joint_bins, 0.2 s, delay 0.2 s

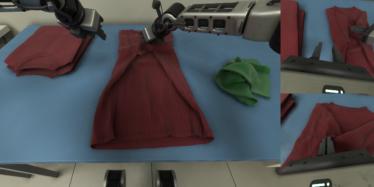R joints 94 17 -108 65 -94 33 20, 670 -21 843, 58 40 -71, 57 -82 0, 3. L joints 113 45 -111 106 -107 54 54, 561 154 926, 62 -17 -77, -27 -96 0, 34. Torso joints 290. Base. Head 0 52. Camera 115 0 1156, 62 0 -79, 0 -100 0

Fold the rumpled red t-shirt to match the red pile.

127 124 127 127 122 125 136 0 128 128 128 128 128 128 128 78 128 128 128 128 128 128
